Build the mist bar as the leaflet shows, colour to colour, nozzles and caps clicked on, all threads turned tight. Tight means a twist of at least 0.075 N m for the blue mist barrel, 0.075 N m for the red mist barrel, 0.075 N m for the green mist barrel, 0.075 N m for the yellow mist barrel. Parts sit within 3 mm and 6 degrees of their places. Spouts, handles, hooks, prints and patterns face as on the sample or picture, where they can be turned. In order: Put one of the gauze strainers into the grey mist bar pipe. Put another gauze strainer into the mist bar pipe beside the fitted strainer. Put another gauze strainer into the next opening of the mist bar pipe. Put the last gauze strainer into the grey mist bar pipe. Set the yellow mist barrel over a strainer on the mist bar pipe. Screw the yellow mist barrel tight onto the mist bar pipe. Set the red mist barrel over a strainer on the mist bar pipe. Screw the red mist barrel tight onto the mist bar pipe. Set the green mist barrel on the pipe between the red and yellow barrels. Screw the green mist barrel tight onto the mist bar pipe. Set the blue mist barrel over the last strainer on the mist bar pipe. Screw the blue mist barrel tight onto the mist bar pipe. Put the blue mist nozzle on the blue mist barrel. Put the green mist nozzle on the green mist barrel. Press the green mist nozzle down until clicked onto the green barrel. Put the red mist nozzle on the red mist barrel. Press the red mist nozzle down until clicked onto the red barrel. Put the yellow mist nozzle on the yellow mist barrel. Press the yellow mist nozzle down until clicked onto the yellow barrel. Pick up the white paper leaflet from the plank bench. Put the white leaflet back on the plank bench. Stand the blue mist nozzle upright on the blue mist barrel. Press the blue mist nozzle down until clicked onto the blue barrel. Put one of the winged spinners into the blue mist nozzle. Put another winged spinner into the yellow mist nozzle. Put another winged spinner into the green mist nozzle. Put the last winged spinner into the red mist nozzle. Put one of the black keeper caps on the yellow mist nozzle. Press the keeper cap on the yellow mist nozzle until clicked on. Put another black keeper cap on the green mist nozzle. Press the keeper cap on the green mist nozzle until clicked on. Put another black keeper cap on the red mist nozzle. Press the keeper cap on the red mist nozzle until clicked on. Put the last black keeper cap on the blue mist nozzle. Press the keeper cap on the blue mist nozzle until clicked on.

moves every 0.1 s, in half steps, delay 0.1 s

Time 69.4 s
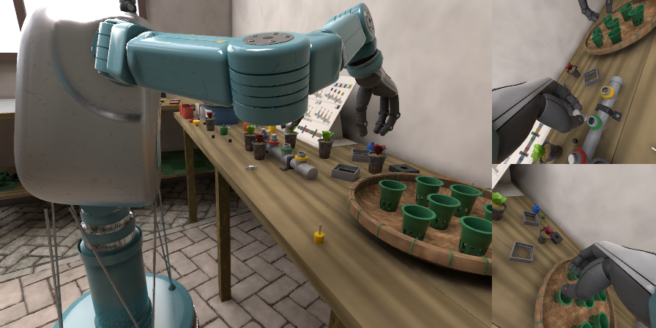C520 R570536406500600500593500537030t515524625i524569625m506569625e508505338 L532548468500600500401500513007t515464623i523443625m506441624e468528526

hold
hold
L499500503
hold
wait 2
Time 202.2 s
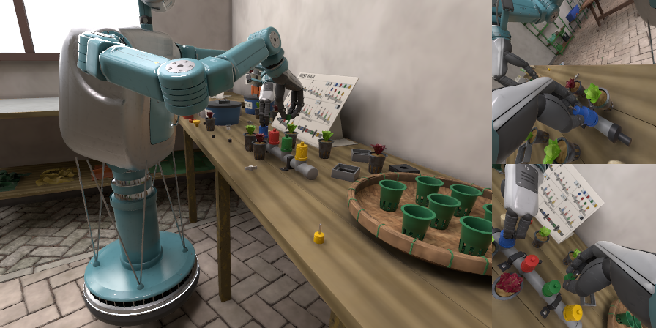C520 R532540469500600500585500552012t515533624i523560625m507559625e469514402 L518554510500600500510500600008t516465623i524438626m506446624e493502599

L491474501
L496476500
L502486499500498500500
L502494499500484500500
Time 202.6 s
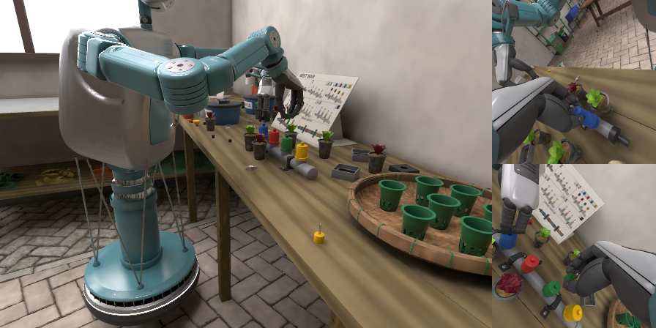C520 R532539469500600500585500552012t515533624i523560625m507560625e469514402 L516549510500600500510500600006t515465623i524439626m505448624e493500599

L500498500500470500500
L500500500500464500500
L500500500498462501500
L499500498498462501500e493482512
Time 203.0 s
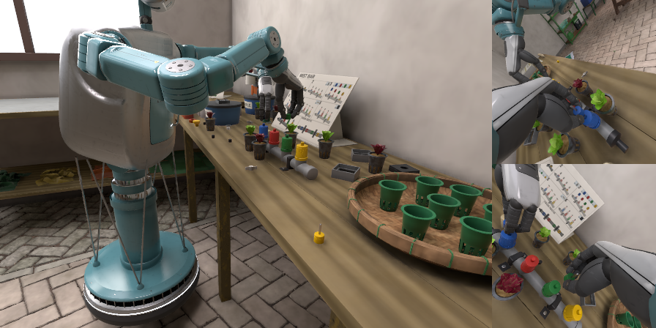C520 R532540469500600500585500552012t515533624i523560625m507559625e469514402 L517549510500600500484500599006t515465623i524439626m505448624e491497602

L498500501500462500500
L498502501500462500500
L500502500500466500500
L500506500500490500500
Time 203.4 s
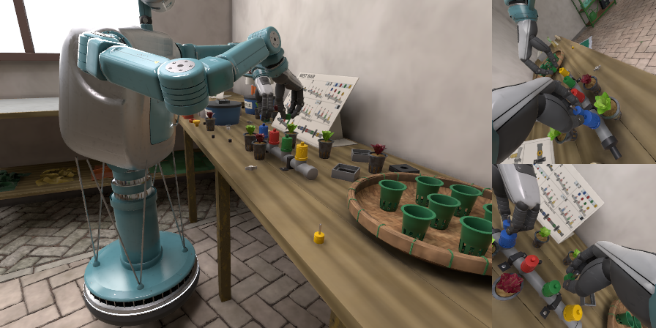C520 R532540469500600500585500552012t515533624i523560625m507559625e469514402 L516549510500600500458500591006t515465623i524439626m505448624e491495603

L500512500500518500500
L500516500500530500500
Rt499509497i500497499m499495497 L500514500500532500500
L500512500500534500500
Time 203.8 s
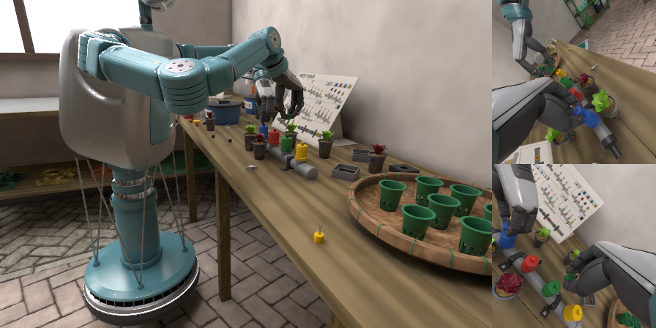C520 R532540469500600500585500552011t515533624i523560625m506559625e469514402 L516552510500600500475500597006t515465623i524439626m505448624e491497602

L501512502500534500500
L501512502500532500500e505510492
L500512500500532500500e507508488
L498514501501532502500t502487496i498512496m501502500
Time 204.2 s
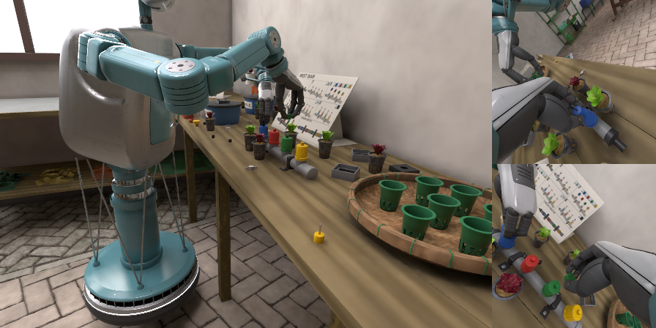C520 R532540469500600500585500552011t514534624i524560625m506560624e469514402 L517553510501600499499501600006t515465623i524439626m505449623e492499600

L498516501501532502500
Rt501509498i499496499 L497516502501534502500t502486496m501499501
Rt501510497i499495499m500494498 L493518504503532501500
L493516504503520501500
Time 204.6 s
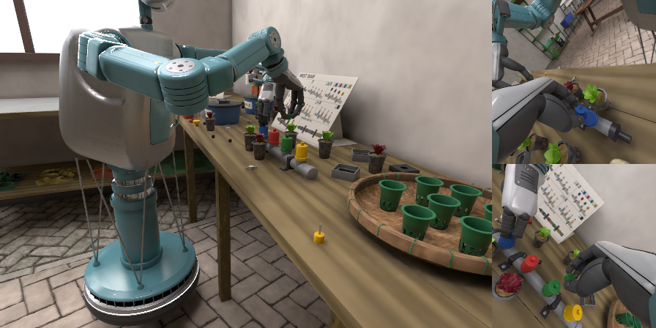C520 R532540469500600500585500552011t514534624i524559625m506560624e469514402 L517554510501600499523501597004t514464623i525439626m506450622e494502597

Rt501511497
Lt505487496
hold
L495514503504502502500
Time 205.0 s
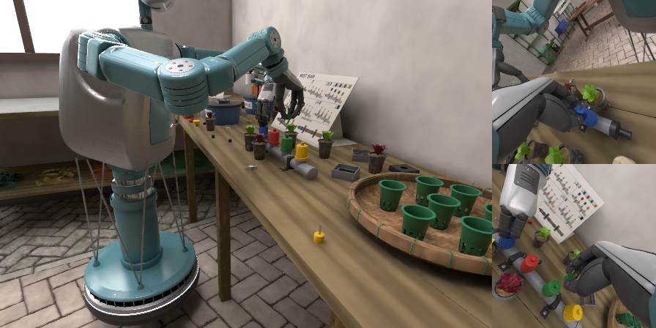C520 R532540469500600500585500552011t514534624i524559625m506560625e469514402 L517554510501600498526501597004t514464623i524439626m506450622e494503597

L498510501504512502500
L502508499504522502500
L502514499503528501500t506487495i497513496m500497502
L500520500502526499500
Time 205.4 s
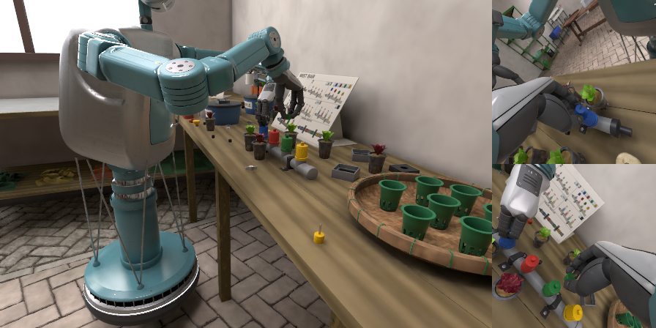C520 R532540469500600500585500552011t514534624i524559625m506560625e469514402 L518554509500600499536501593005t514464624i524439626m506449623e495503594

L499522503502516499500m499502499
Lt500489497i499508498m500504498
Lm500504498
hold
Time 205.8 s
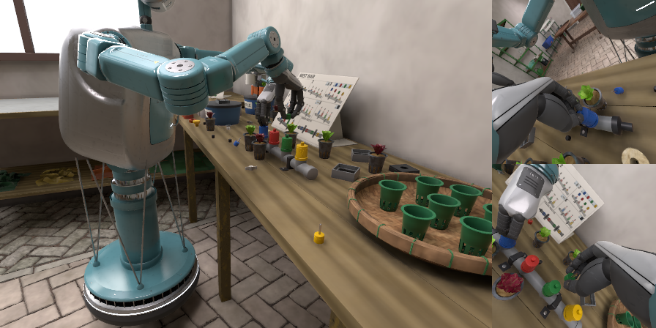C520 R532540469500600500585500552011t514534624i524559625m506560625e469514402 L518554509500600498545502589000t515462623i523444625m506451622e496505591

L500520504504502500500t501490497i499507498m499500500
L499516506504510500500t501492497i499506498m500499501
L497510507504520500500t501493498i499505498
L494504506504526500500t501495498m500498501e507494481
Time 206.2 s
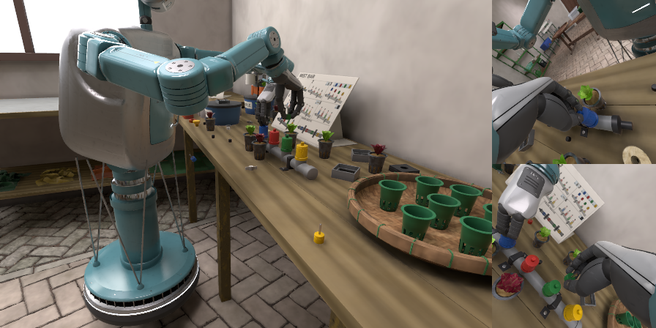C520 R532540469500600500585500552011t514534624i524559625m506560625e469514402 L518554509500600498549501587000t515462623i523444625m506451623e497505591

L494496506503528501500i500504498
L495484503502520499500t501495499i500505499m500500501
Rt502511497i499494498m500493497 L496470500t501495499m500502500
L500474500m501499500
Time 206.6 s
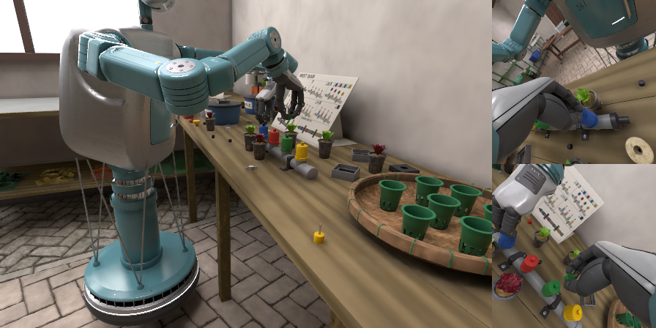C520 R532540469500600500585500552011t514534624i524559625m506560625e469514402 L517552510500600499563500578000t516459622i523447624m506450624e498504587

Lt500504502i500497501m501494501
Rt501509498i499496499m500495498
hold
Rt501509497i499496498
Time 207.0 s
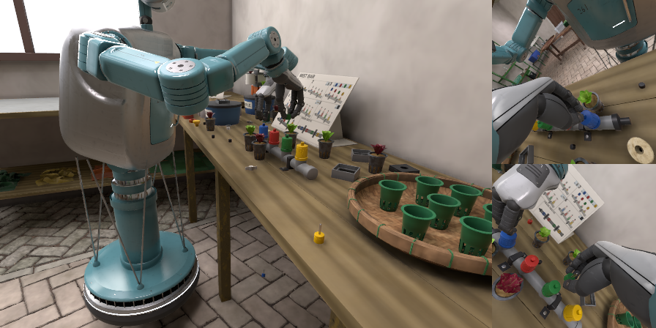C520 R532540469500600500585500552011t515533624i524559625m506560625e469514402 L517550510500600500563500578002t515462624i523445625m507444625e498502587

R500500500 L500500500
hold
hold
hold
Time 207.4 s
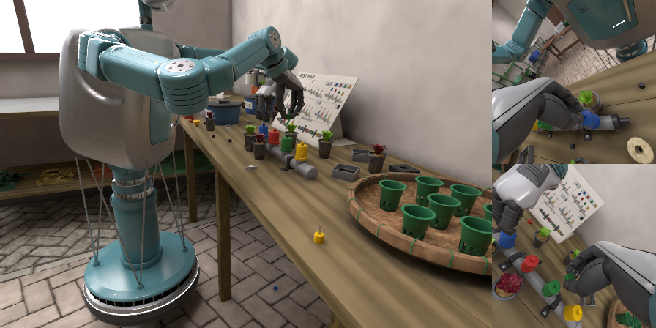C520 R532540469500600500585500552011t515534624i523559625m506560625e469514402 L517550510500600500563500578003t515462624i523445625m507444625e498502587

hold
hold
hold
hold
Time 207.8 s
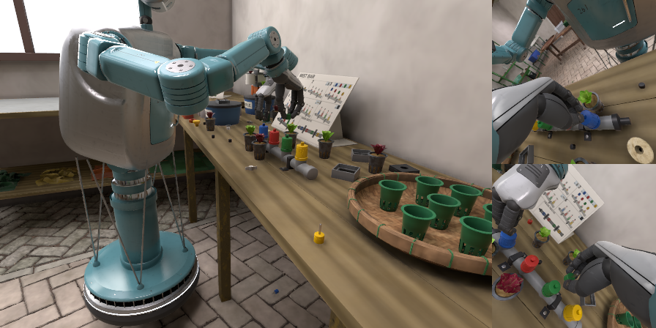C520 R532540469500600500585500552011t515534624i523559625m506560625e469514402 L517550510500600500563500578003t515462624i523445625m507444625e498502587

hold
R501506497500504500500 L500486500t500505500i500494500m500495500
R501514494500508500500 L500470500500498500500t500511500i500488500m500489500
R500520496 L502466503500488500500t500513500i500486500m500487500
R499524498 L507470507500476500500
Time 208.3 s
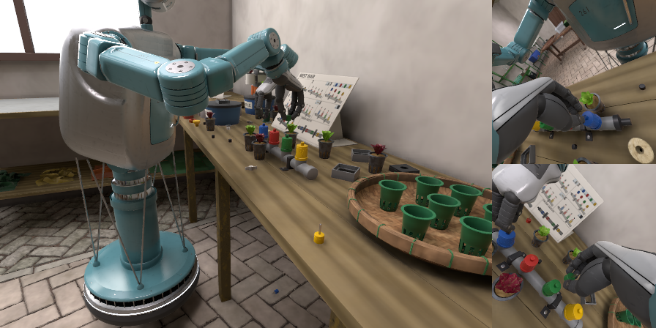C520 R532541469500600500587500549011t515534624i523559625m506560625e469515402 L517546510500600500561500579018t515469624i523437625m507436625e498500588

R500516500 L512476516500468500500
L519482523500466500500
L523486528498466501500
L523490528498464501500e483486537
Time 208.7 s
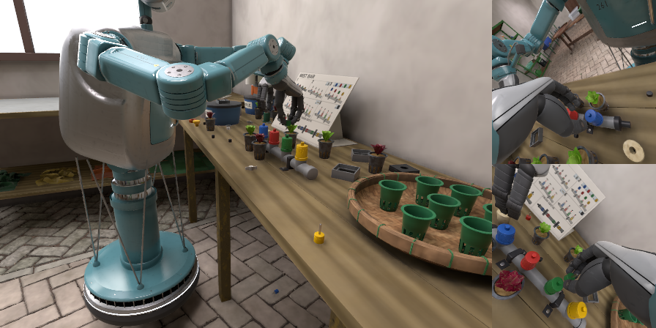C520 R532544468500600500587500549011t515534624i523559625m506560625e468516401 L520541514500600500541500591031t515476624i523430625m507430625e495498595

L524492530500464500500
L524494530500464500500
L525496529500464500500
L525496529500466500500
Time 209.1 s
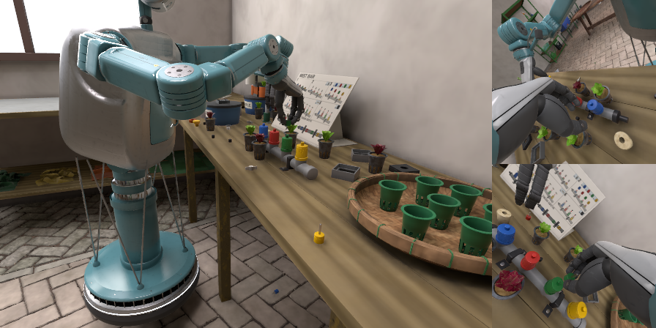C520 R532544468500600500587500549011t515534624i523559625m506560625e468516401 L525539520500600500515500599031t515476624i523430625m507430625e491496602

L525496532500466500500
L525498532500464500500
L524500530500464500500
L524500530500464500500
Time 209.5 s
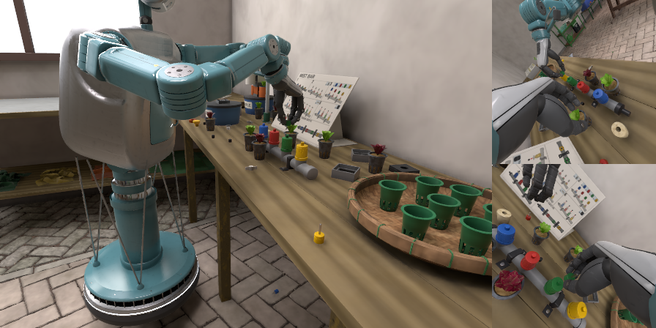C520 R532544468500600500587500549011t515534624i523559625m506560625e468516401 L530538526500600500492500600031t515476624i523430625m507430625e488495607

L525500529500466500500e484488520
L525500529500466500500
L525502532502464499500
L524504530502464499500
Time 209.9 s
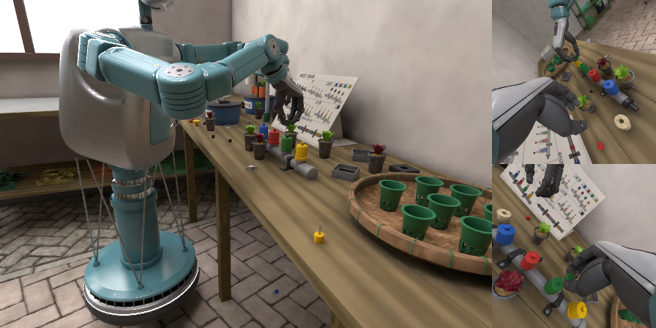C520 R532544468500600500587500549011t515534624i523559625m506560625e468516401 L536539533500600500463500593031t515476624i523430625m507430625e484493612

L525502529500464500500
L523502528500466500500
L521504525500466500500
L517504520500466500500
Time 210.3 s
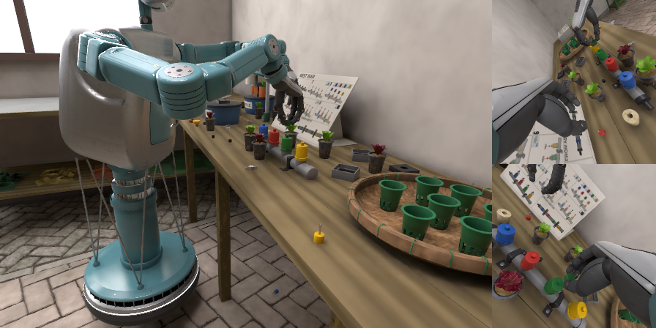C520 R532544468500600500587500549011t515534624i523559625m506560625e468516401 L541539539500600500440500580031t515476624i523430625m507430625e482493615

L510502512500478500500
hold
hold
hold
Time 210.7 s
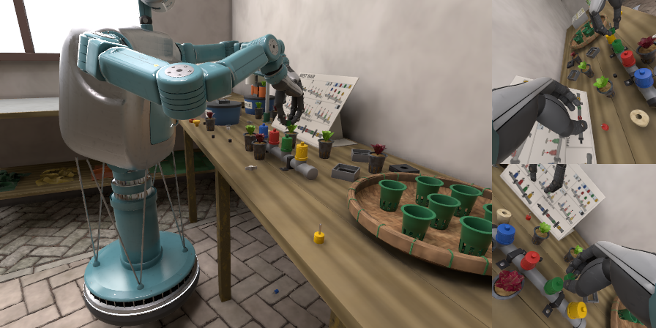C520 R532544468500600500587500549011t515534624i523559625m506560625e468516401 L543540542500600500430500571031t515476624i523430625m507430625e481492615

R500518500502500499500t502514495i499494498m500492496
R500536500503500498500t502516494i499493498
R499536498504500500500t502516495i499492498m499491496
R500526500503502501500t502516495m499491496
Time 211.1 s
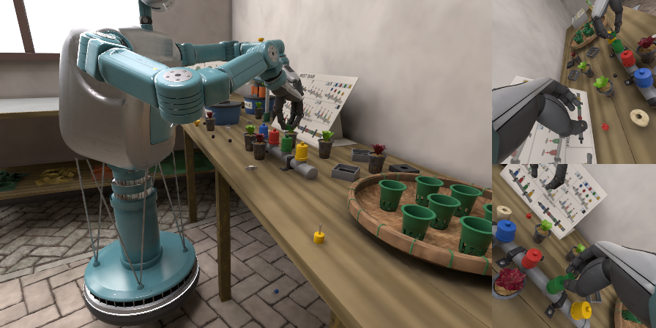C520 R532550468501600502587498549010t515534624i524559625m506560625e467519400 L543540542500600500430500571031t515476624i523430625m507430625e481492615

R500518500500516500500
R500514500500530500500i498492497
R498514501500536500500
R497516499500538500500t502517494m500490496
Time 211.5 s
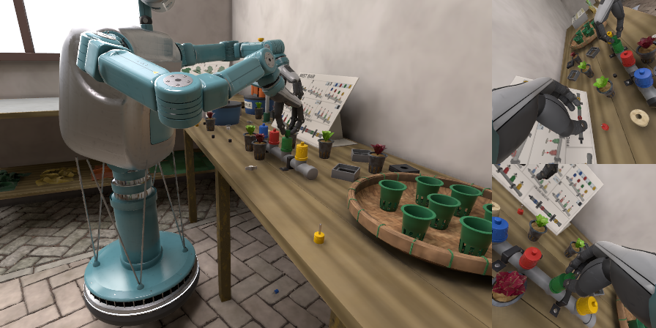C520 R532552468501600502595498532010t516535624i524559625m506559625e467521402 L543539542500600500430500571031t515476624i523430625m507430625e481492615

R497520499500538500500t502519493i498491497m500489495
R497522499498534501500t502522492i498489496m500488495
R497518499498522501500t502523491
hold
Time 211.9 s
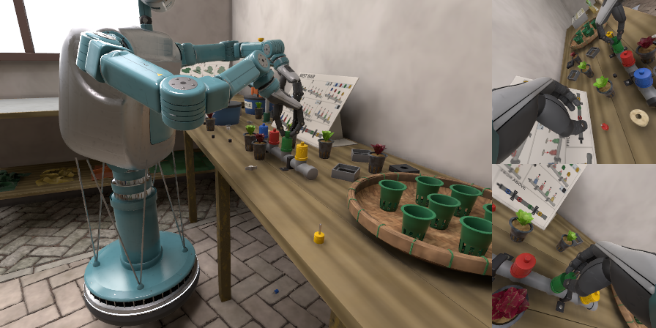C520 R532553469503600502599497511009t516535624i524559625m507559625e468522404 L543539542500600500430500571031t515476624i523430625m507430625e481492615

Rm499488494
hold
Rt502517494i498492497m499490496
R499512498t501506498i499497499m500497499
R499508498t500499500i500501500m500501500
R499504498499500503500t500499500i500501500
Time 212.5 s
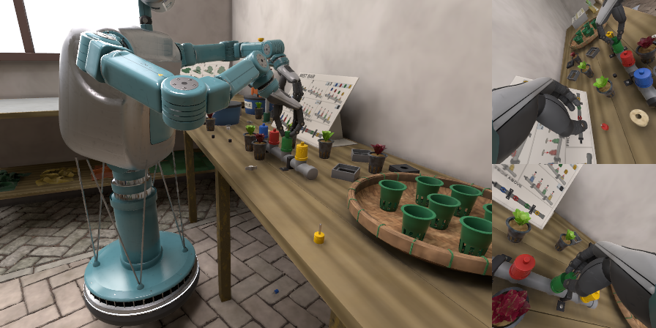C520 R532554468503600502600497509011t516534624i524560625m507561625e468522404 L543540542500600500430500571031t515476624i523430625m507430625e481492615

R498500501t500498500i500502500m500502500
Rt500498500i500502500m500502500
R500496500498498501500t500495500i500505500m500505500
R502494499497484502500i499505500m500505500
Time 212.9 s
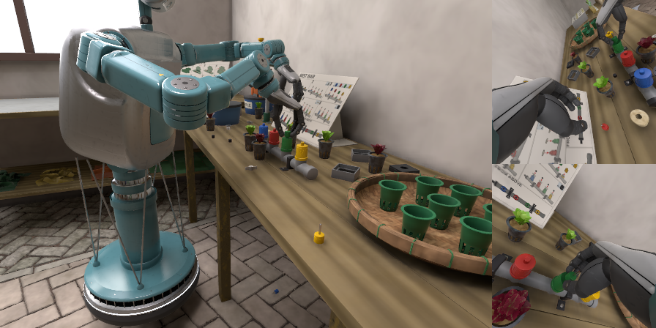C520 R532554469502600502600498509016t515532624i525562625m507563625e469522405 L543540542500600500430500571031t515476624i523430625m507430625e481492615

R503492501498470504500t500496500
R502492499499464503500m500501500
R502494499500462500500
R500496500499462498500
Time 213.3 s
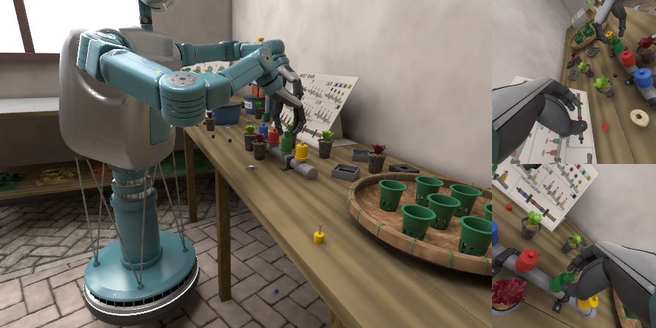C520 R532552468500600500595500530025t515527624i524567625m507567625e468520403 L543540542500600500430500571031t515476624i523430625m507430625e481492615

R500498500500466500500
R500500500500480500500
hold
hold
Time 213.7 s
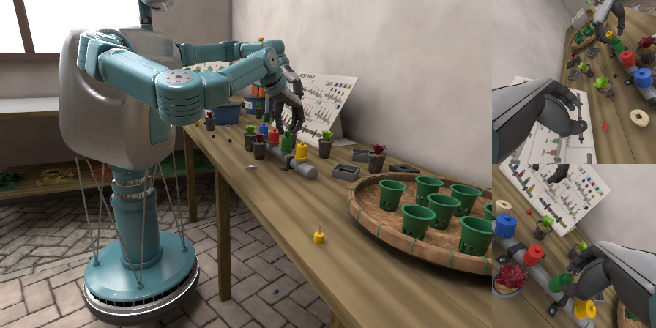C520 R532552468501600500587500548025t515527624i524567625m507567625e467519401 L543540542500600500430500571031t515476624i523430625m507430625e481492615

R500500500
hold
R500500500500490500500t500503500i500496500m500496500
R500500500500476500500
R502500499500468500500i500496500m500496500
R501502497500470500500t500503500i500496500m500496500
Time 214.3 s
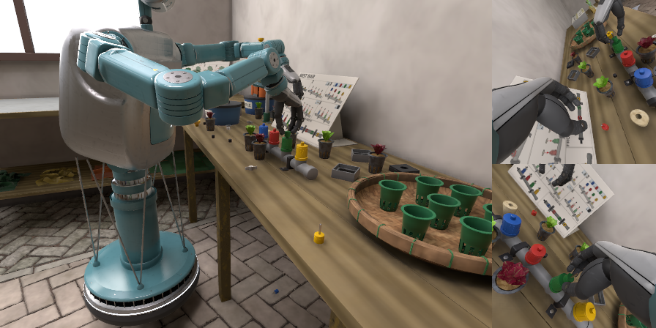C520 R532552468500600500581500558019t515530624i524563625m507564625e467519400 L543540542500600500430500571031t515476624i523430625m507430625e481492615

R500500500500478500500i500496500m500496500e501484494
R500500500t500502500i500496500m500496500
Rt500503500i500501500m500501500
Rt500499500i500499500m499500500
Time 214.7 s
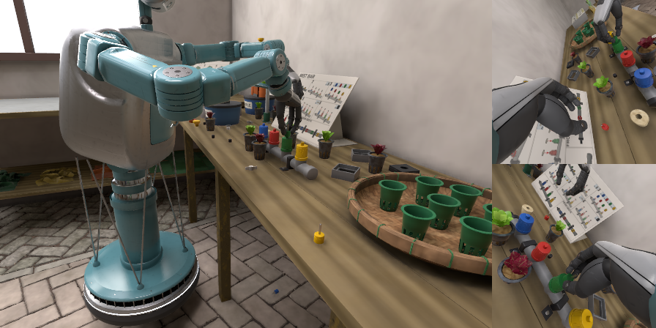C520 R533552468501600500573500568013t515532624i524560625m507561625e467517400 L543540542500600500430500571031t515476624i523430625m507430625e481492615

Rt500508498i499495498m499495498
R500502500500502500500t501517494i498490496m499490496
R499504498500508500500t502520493i498489496m500490496
R499508498500514500500
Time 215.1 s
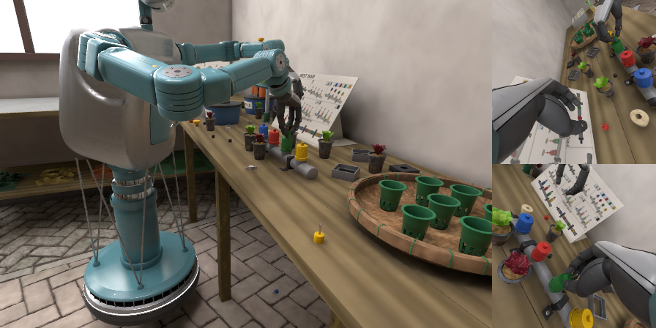C520 R533552468501600500575500566009t515534623i523558625m506559625e467517400 L543540542500600500430500571031t515476624i523430625m507430625e481492615

R499512498501518502500t502519493m499490496
R497516499499522503500t502522492i498489496m499489495
R499518498498518501500
Rt503521492
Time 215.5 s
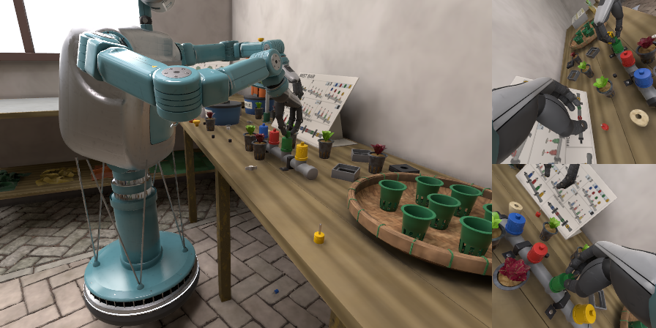C520 R532552468501600500583499556009t515535623i524558625m506559625e467517400 L543539542500600500430500571031t515476624i523430625m507430625e481492615

hold
hold
R498522497499512503500
R496530498499524503500
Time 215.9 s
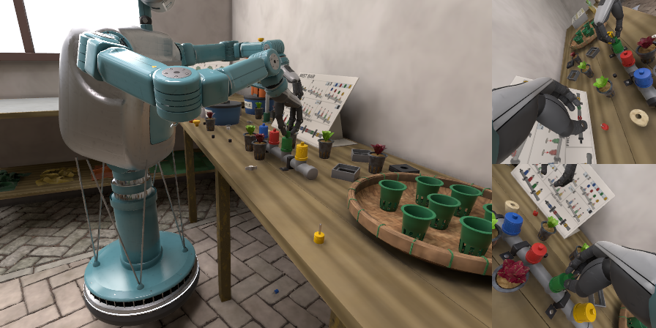C520 R533553468501600500585499552008t515535623i524558625m506559625e467518400 L543540542500600500430500571031t515476624i523430625m507430625e481492615

R496532498499528503500
R496530498499528503500
R497526495498530501500
R497530495499528503500
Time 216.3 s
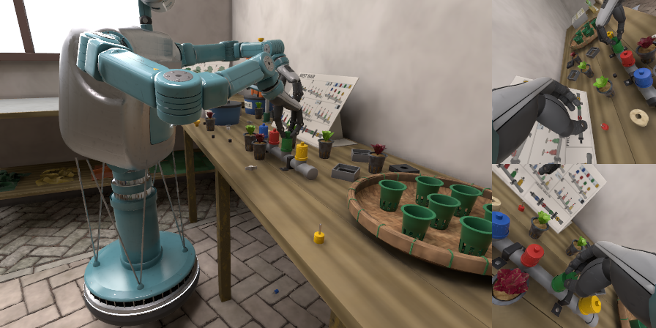C520 R532555469502600501593498536008t515535623i524557624m506560625e467519400 L543539542500600500430500571031t515476624i523430625m507430625e481492615

R497530495498518504500
hold
hold
R500522496t503516494i498493497m500491496
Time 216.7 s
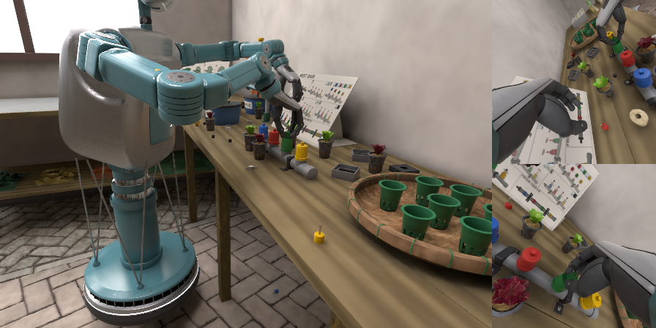C520 R532555469503600500596497527008t513535623i524556624m506560624e467520402 L543539542500600500430500571031t515476624i523430625m507430625e481492615

R500516496t501506498i499498499m500497499
R501510497t500499500i500501500m500501500
R501504497t500499500i500502500
Rt500499500i500502500m500502500
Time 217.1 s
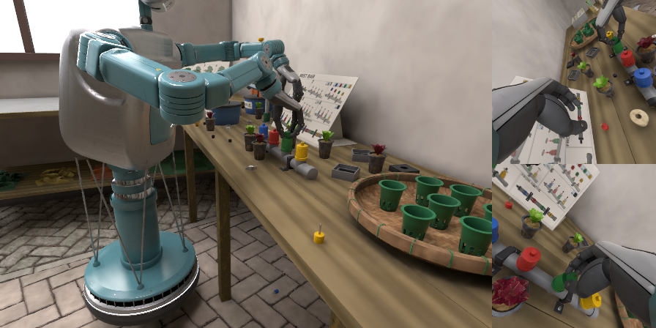C520 R532555469501600500596499526012t513533623i524558624m506561624e468519402 L543540542500600500430500571031t515476624i523430625m507430625e481493615

R501502497t500498500i500502500m500502500
R501500497501498502500t501496500i500506501m500505501
R501496497501494502500t501495501i500508501m500506501
R501488497500484500500t502496501i499508501
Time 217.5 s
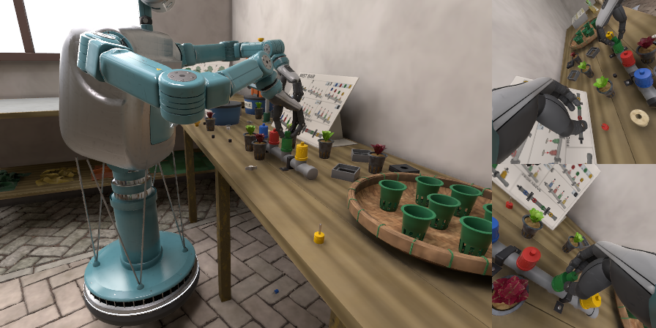C520 R532555468500600500596500528018t513530623i524562624m506565625e468519402 L543539542500600500430500571031t515476624i523430625m507430625e481492615

R500478500499474498500i499504501
R501474502500466500500i500501500m500499500
R501478502500466500500i500499500
R500488500500478500500
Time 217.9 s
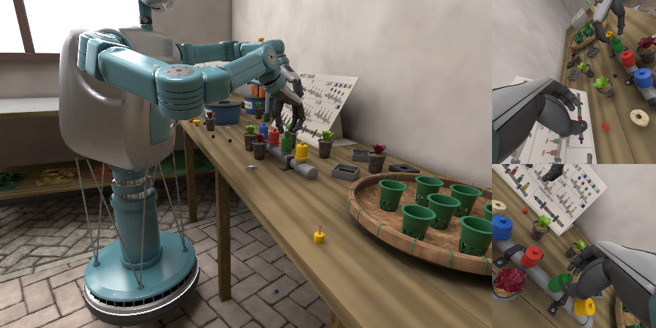C520 R532550468500600500587500549025t515527624i524567625m506567625e467516400 L543539542500600500430500571031t515476624i523430625m507430625e481492615

hold
R500500500
hold
R500500500500498500500t500502500i500498500m500498500
R500500500500486500500t500505500i500496500m500495500
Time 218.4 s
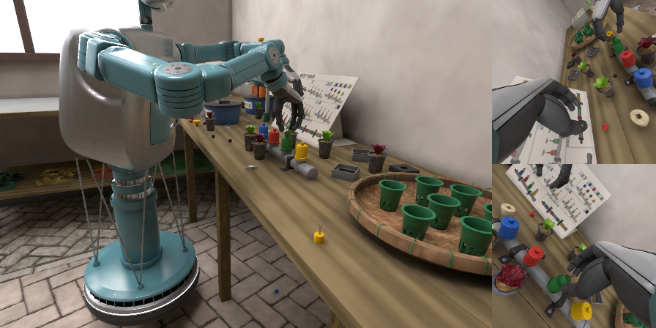C520 R532549468500600500585500552025t515527624i524567625m506567625e467515400 L543540542500600500430500571031t515476624i523430625m507430625e481492615

R499500498500472500500i500496500
R500500500500466500500t500504500i500496500m500495500e500490496
R499500503500472500500t500504500i500496500m500495500e502440489
R499502503500484500500t500504500i500496500m500495500e502392485
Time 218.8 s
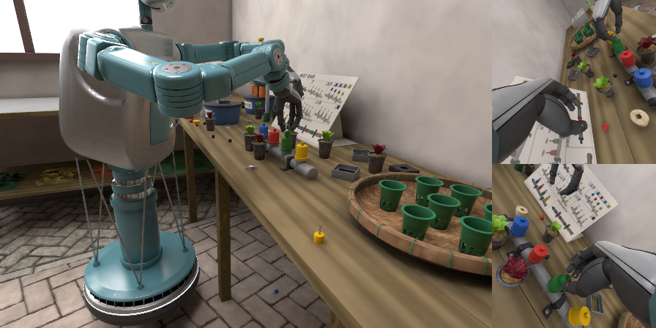C520 R532549469500600500573500568014t515532624i524562625m506561625e467510398 L543540541500600500430500571031t515476624i523430625m507430625e481492615

R501500494t500504500i500495500m500495500e501410490
R502500492501500502500t500504500i500495500m500495500e501462497
R501502497t500504500i500495500m500495500
Rt500504500i500495500m500495500
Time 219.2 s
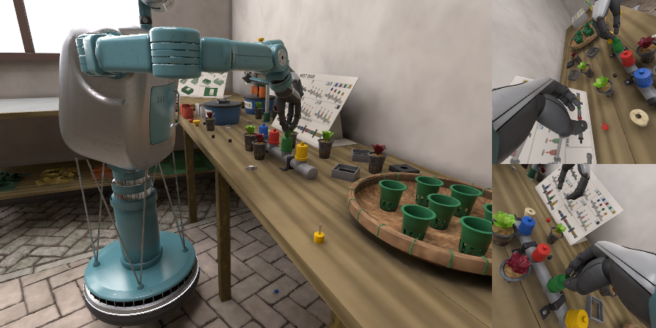C520 R533549468500600500570500571003t515537624i524556625m506555626e467498397 L543540542500600500430500571031t515476624i523430625m507430625e481492615

Rt500504500i500495500
Rt500503500i500497500m500499500
Rt500506498i499496499m500496498
R498504501500502500500t501511496i498494498m500494497
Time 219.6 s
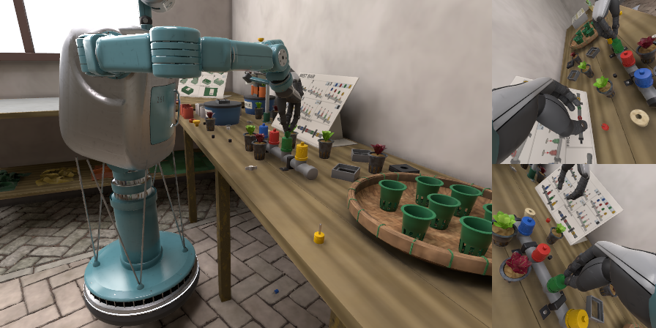C520 R532549468500600500570500571000t515541625i524552626m506551626e467498397 L543540542500600500430500571031t515476624i523430625m507430625e481492615

R498506501500506500500t501515494i498493497m499492496
R498510501500508500500i498493497
R499512498500510500500t501512495i498494497
R499516498498510501500t502514494i498493497m500495497
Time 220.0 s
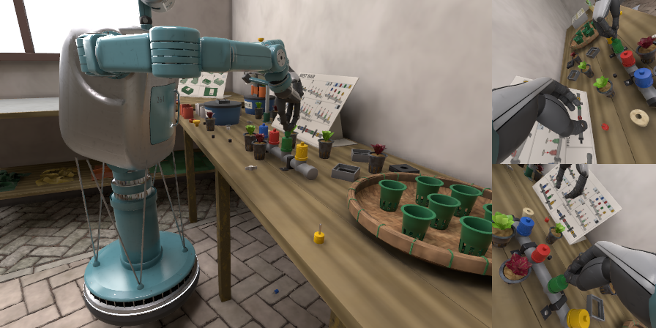C520 R532549468500600500573499569000t515545623i523549625m505547624e467498397 L543539542500600500430500571031t515476624i523430625m507430625e481492615

R501520497498512501500t502516493m500494497
R500522496499510503500
hold
R501520497499502503500
